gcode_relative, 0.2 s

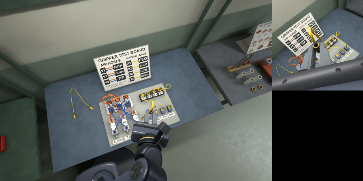R 294 -357 589, 72 -41 -56, -50 -87 0, 13. Base. Camera 209 -250 1086, 35 -16 -92, -34 -94 3

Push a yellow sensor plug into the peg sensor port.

G91 G1 X0.0 Y0.0 Z0.0 A0.0 B0.0 C0.0 S0.0
